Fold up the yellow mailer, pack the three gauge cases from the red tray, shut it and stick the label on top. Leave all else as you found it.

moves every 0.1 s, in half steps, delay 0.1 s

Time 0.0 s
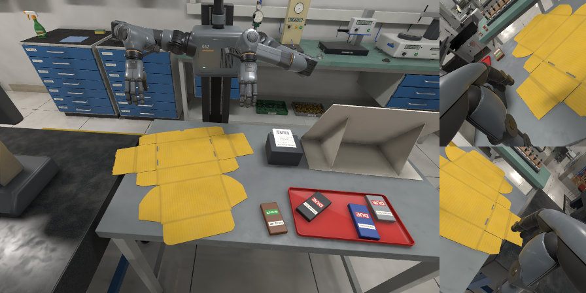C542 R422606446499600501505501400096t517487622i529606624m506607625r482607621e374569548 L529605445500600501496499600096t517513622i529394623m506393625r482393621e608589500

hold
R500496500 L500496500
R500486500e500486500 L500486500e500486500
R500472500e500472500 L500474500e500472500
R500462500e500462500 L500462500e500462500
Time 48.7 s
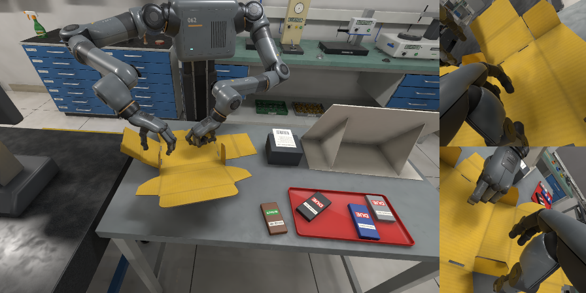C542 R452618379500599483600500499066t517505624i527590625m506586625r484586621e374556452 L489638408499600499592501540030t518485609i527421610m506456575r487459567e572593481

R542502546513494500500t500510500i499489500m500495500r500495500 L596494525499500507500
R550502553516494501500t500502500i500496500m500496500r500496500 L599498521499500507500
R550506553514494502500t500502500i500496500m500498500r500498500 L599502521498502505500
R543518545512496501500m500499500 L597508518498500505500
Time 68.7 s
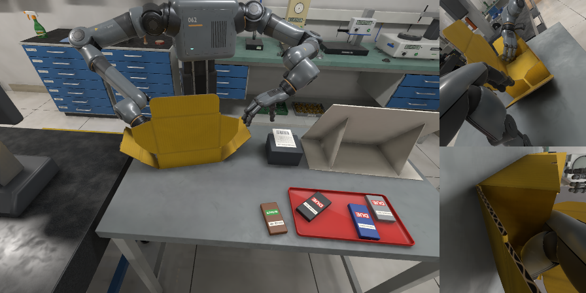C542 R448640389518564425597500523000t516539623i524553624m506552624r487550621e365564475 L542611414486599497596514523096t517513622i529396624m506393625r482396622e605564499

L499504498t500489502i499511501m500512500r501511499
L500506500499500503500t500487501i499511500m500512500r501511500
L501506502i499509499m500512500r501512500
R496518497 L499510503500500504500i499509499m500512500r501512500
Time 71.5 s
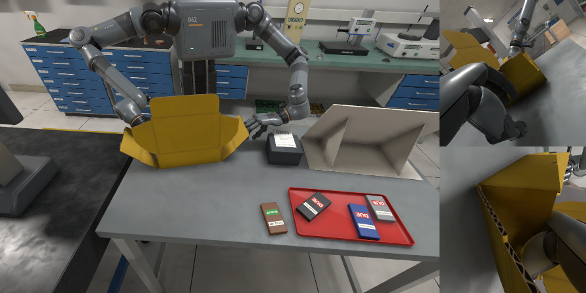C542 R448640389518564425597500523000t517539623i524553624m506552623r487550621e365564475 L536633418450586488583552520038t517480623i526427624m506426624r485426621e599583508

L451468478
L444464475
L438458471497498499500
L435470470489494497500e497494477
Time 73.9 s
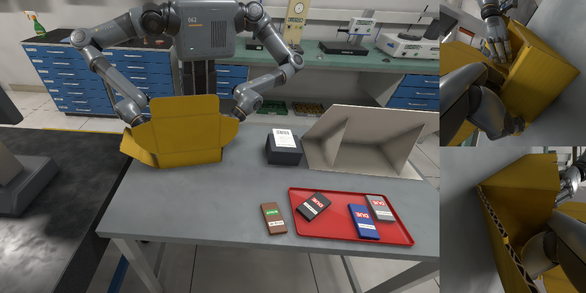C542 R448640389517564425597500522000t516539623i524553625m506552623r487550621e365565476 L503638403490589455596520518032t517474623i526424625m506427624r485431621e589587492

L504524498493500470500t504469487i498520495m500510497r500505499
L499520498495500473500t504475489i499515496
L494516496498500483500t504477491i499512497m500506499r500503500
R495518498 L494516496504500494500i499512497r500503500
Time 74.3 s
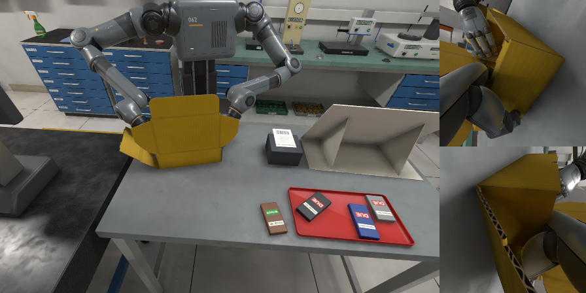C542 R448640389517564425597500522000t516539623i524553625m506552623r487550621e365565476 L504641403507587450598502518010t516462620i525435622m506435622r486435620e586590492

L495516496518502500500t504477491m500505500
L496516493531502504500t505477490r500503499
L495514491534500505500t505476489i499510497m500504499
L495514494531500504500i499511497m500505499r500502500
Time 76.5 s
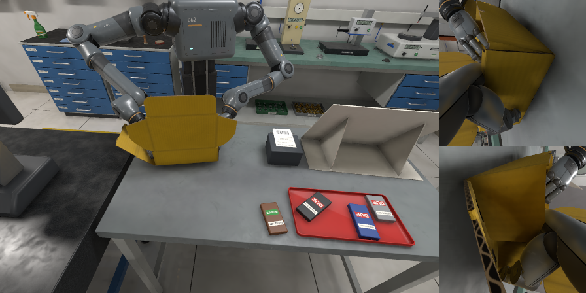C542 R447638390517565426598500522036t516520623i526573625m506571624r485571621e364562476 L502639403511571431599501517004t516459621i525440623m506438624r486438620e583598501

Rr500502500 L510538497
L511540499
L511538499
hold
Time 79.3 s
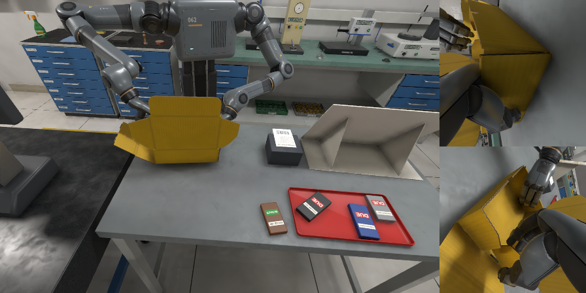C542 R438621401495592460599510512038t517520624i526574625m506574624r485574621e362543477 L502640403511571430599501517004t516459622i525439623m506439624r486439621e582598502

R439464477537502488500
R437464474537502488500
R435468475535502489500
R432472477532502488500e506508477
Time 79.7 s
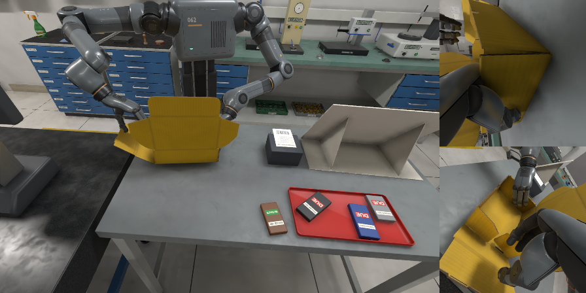C542 R424613398502599486599499511038t517520624i526574625m506574624r485574621e362546477 L502640403511571430599501517004t516459622i525439623m506439624r486439621e582598502

R422482479523502488500e505510484
R411496480514502488500e504522491
R420504485508500489500e503524496
R444506491503500492500e502516499
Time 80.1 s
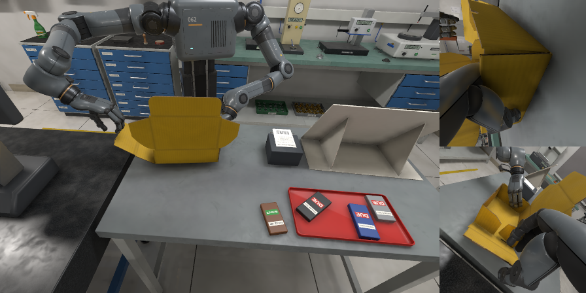C542 R407610395512599501599488508038t517520624i526574625m506574624r485574621e363549473 L502640403511571430599501517004t516459622i525439623m506439624r486439621e582598502

R470506493e501506497
hold
hold
hold
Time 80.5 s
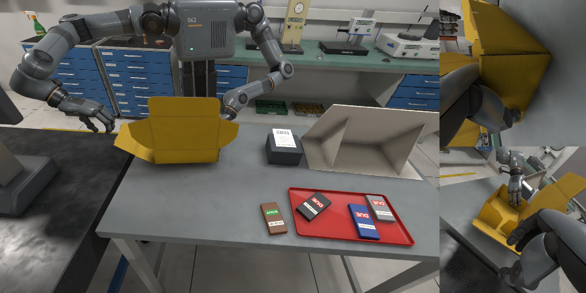C542 R401610394514599501599486508038t517520624i526574625m506574624r485574621e363551473 L502640403511571430599501517004t516459622i525439623m506439624r486439621e582599502

R495518498501500493500
R490536498502500483500
R491560496502500474500
R495578496503500467500
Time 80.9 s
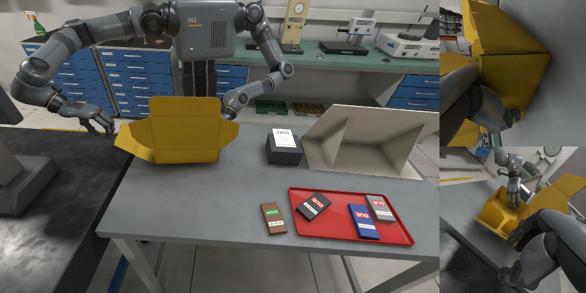C542 R400615394523597502597477508038t517520624i526574625m506574624r485574621e364555472 L502640403511571430599501517004t516459622i525439624m506439624r486439621e582599502

R501588497504500464500
R506586499503500467500
R514558502502500474500
R521522502501500484500
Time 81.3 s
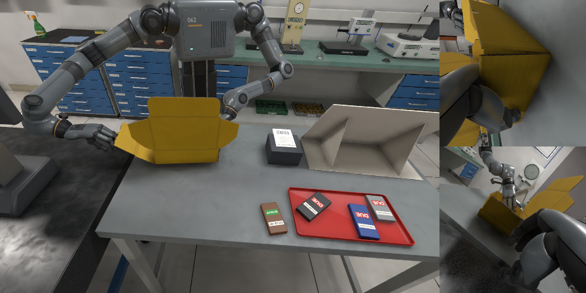C542 R401633394547588504588453507038t517520624i526574625m506573624r485574621e371573468 L502640403512571430599501517004t516459622i525439623m506439624r486439621e582599502

R536490504501500493500e496498506
R551470507
R558462508
R560460507
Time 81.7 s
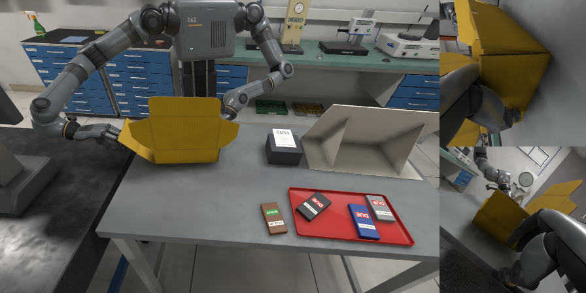C542 R408631395552586504585448507038t517520624i526574625m506573624r485574621e372575469 L502640403511571430599501517004t516459622i525439624m506439624r486439621e582598502

R563458508
R565456509497502499500e485482519
R568468510488506499500e483484529
R567484513480512497500m500501500e486494539
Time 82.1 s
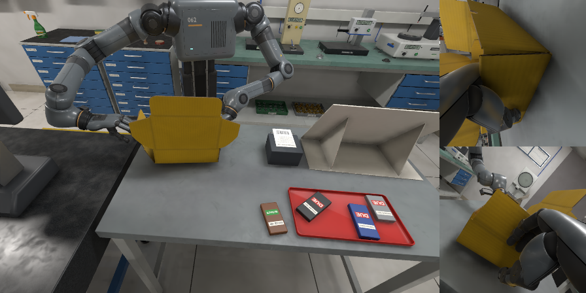C542 R424621397551586502586449507038t517520624i526574625m506573624r485574621e369572473 L502640403511571430599501517004t516459622i525439624m506439624r486439621e582598502

R568506514478514496500
R567522513478514496500
R556538509484510495500
R541548506492506493500
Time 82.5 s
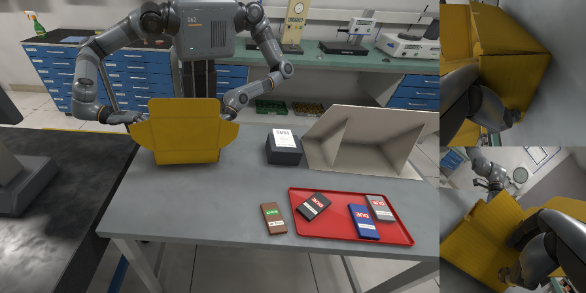C542 R438623399552584483585448507034t517520624i525566623m506573624r485574621e367573481 L503640403512571431598500517004t516460622i525441623m506439624r486439621e582598502

R529536503497502495500i501512502 Lt504471486i499512495m500506498r500504499
R515524499i501515503 L503512496t504470485
Ri501508501
R499506498500500500500 Lm500507497r500505498
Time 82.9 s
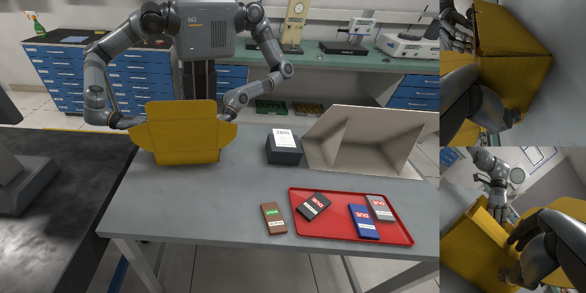C542 R443628399555581480584446507040t517520624i526577625m506574624r485574621e369579483 L503641403512571431598500518004t515461622i525441623m506439624r486439621e582598502

hold
R499502498i500499500 L505512497
R499502498i500498500
Ri500497500
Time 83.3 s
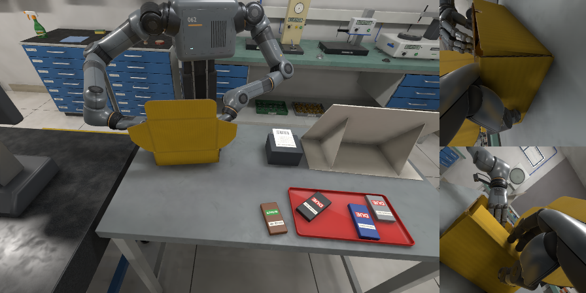C542 R443628399555581480583445507041t517520624i526579625m506574624r485574621e369579483 L503640403512571431598500517004t515461622i525441623m506439624r486439621e582598502

Ri500496499
Ri500495499
Ri499494499
Ri499494500
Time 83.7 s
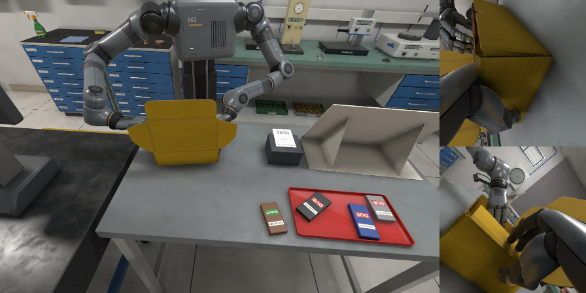C542 R443628399555581480583445507040t517520624i526578625m506574624r485574621e369579483 L503640403512571431598500517004t515461622i525441623m506439624r486439621e582598502

Ri499494500
Ri499494500
hold
Ri500495499
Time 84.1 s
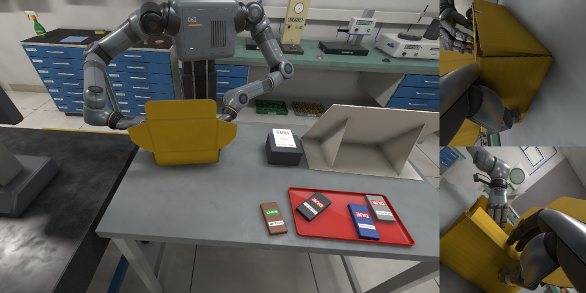C542 R443628399555581480583445507038t517520624i526574625m506574624r485574621e369579483 L503641403512571431599500517004t515461622i525441623m506439624r486439621e582598501

hold
hold
hold
hold
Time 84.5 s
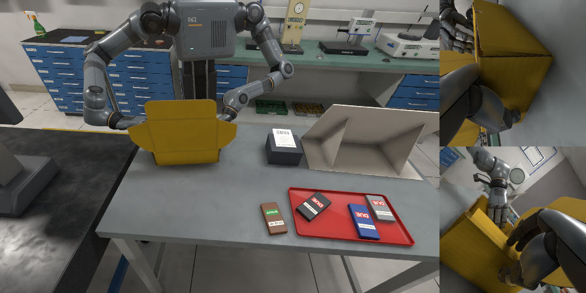C542 R442628399555581480583445507037t517519624i526572624m506574624r485574621e369579483 L503641403512571431599500517004t515461622i525441623m506439624r486439621e582598501

R507514496495504512500t500504500i500499500m500496500r500496500e492484497
R517526494489508522500i500501500m500495500e488476495
R513530491486506525500t499504500r500495500e489476492
R506536490487504527500t499504500i500500501m500500501r500496500e491476487
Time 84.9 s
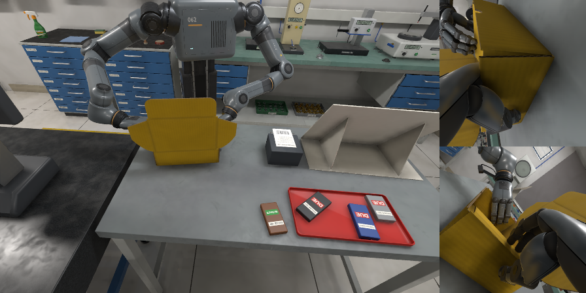C542 R444630399549584476587451507035t517522624i526575625m506572624r485571621e368576483 L503641403512571431598500517004t515460622i525441623m506439624r486439621e582598501

R504544491488504529500t500504500i500501500m500500501r500496500
R504536491487504527500t500504500m500501500r500496500
R503526496486502525500t501504499i500495499m500497499r500499500
R500524500486502525500t502517495i499488498m500492497r500498500
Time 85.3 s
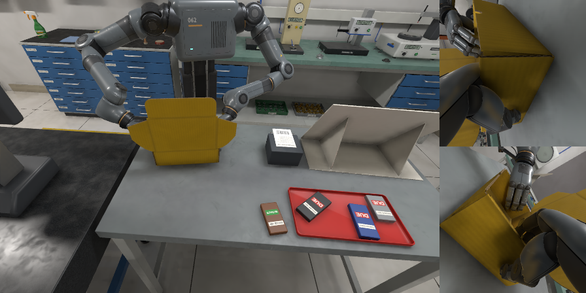C542 R445637397529589465596472509033t517526624i526576625m506573625r486568621e366571480 L503641403512571431599500517004t515460622i525441623m506439624r486439621e582598501

R498524501486500525500t503528490i499482496m500489497r500496499
R498524501486500525500t504530488i499483496m500490497r500494498
R503522501485500523500i499486496m500492498r500496499
R502526504487498523500m500492498
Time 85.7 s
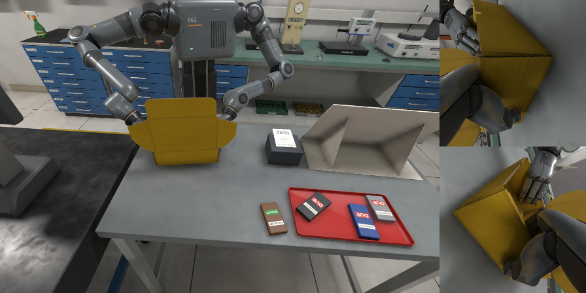C542 R444639397513588454599491511018t516533622i525568623m506567623r486565620e364563476 L503641403512571431598500517004t515460622i525441623m506439624r486439621e582598501

R501526502495498516500t504527489i499485497m500493499e504506494
R499528498i499486497r500498500e505512493
R496528497517500507500
R497528495533500508500
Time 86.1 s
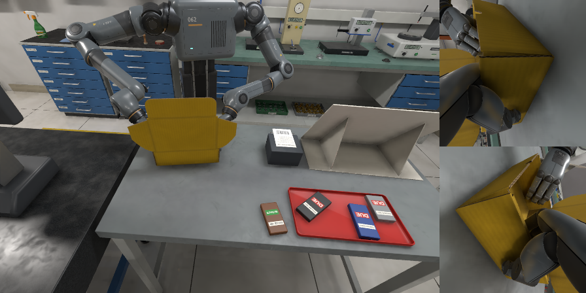C542 R445639397507587450599499512019t516531622i525567623m506565623r486562620e364560475 L503641403512571431598500517004t515460622i525441623m506439624r486439621e582598501

R497528495538500508500t504529488m500495498r500502501 L504512495
R498528496532500506500
R497530499521500505500
hold
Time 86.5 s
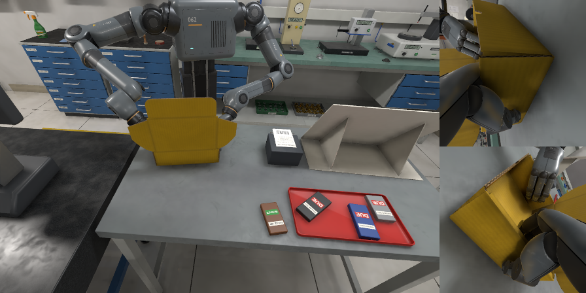C542 R445639397505595468599499512019t517531622i525567623m506566623r486564621e366561468 L503641403512571431598500517004t515460622i525441623m506439624r486439621e582598501

hold
R497524504
R495518503
R492516502
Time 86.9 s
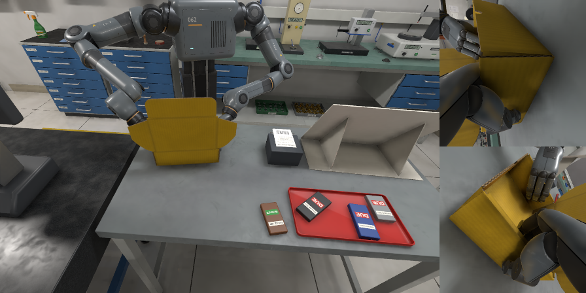C542 R445639397504595470599499511019t517532622i525567623m506566623r486565621e367561468 L503641403512571431598500517004t515460622i525441623m506439624r486439621e582598501

R488516502
R485518501
R485520501t504526489i499484496m500492498r500498499
hold
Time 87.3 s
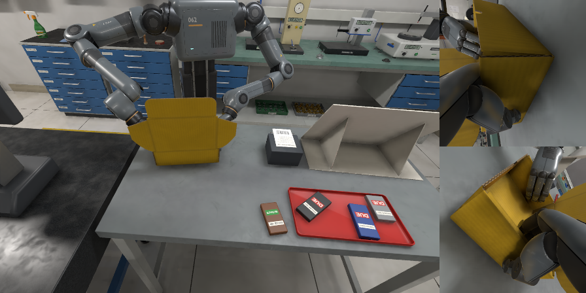C542 R444639397505596471599499512019t517534622i526569624m506568623r486566621e367560468 L503641403512571431598500517004t515460622i525441623m506439624r486438621e582598501

hold
R494522501t504526489i499484496m500492498r500495499
R499524503
R499522503
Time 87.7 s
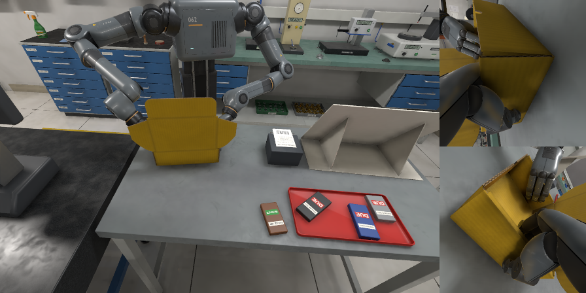C542 R444639397505596471599499512019t517533622i526569624m506568623r486565621e367560468 L503641403512571431598500518004t515460622i525441623m506439624r486438621e582598501

Rr500497499 L504512495
hold
R497522504
L504512495
hold
R498514501505498497500
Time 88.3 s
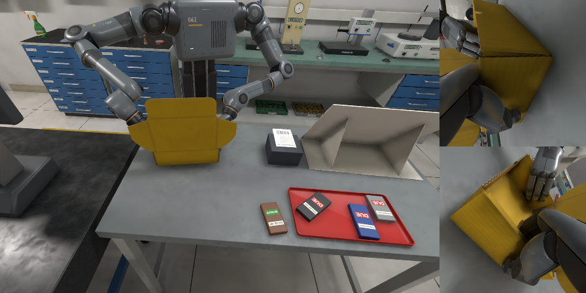C542 R445639397504595471599499511019t517533622i525568624m506567623r486565621e367561468 L503641403512571431598500517004t515460622i525441623m506439624r486438621e582598501

R498506501506498495500
R496502502505500488500
R496498500504500482500
R497496499504500482500
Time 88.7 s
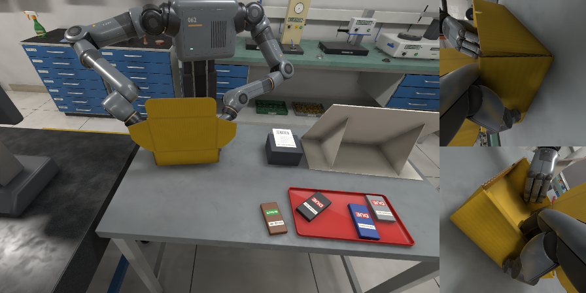C542 R444639397509596473599494512017t517533622i525568624m506567623r486565621e366561469 L503641403512571431598500517004t515460622i525441623m506439624r486438621e582598501

R502494499503500485500t504528488i499483495m500490498r500495499
Rm500490497 L505512497
Rr500495498
R505500502i499490496m500494498r500495499
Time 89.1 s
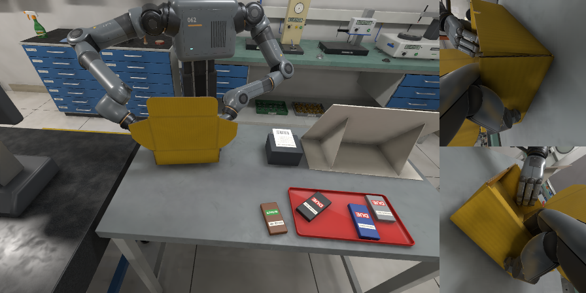C542 R443638397519595474598484511007t516538621i525561623m506562623r486563620e366564472 L503640403512571431599500517004t515460622i525441623m506439624r486439621e583598502

Rt505526488i499491496m500494498
hold
R507500501i499491497r500495499
R507502501499500498500
R508506503488500502500e496488505
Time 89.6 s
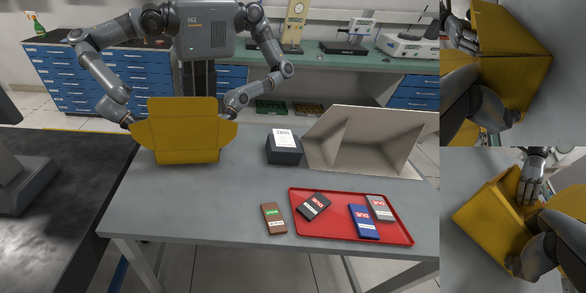C542 R443638397519595474598484512004t516539621i525559623m506560623r486561621e366564472 L503640403512571431599500517004t515460622i525441623m506439624r486439621e583598502

R509510504474502507500r500494498
R509512504467504510500
R507514505465504511500
R508518507464502509500e494510528
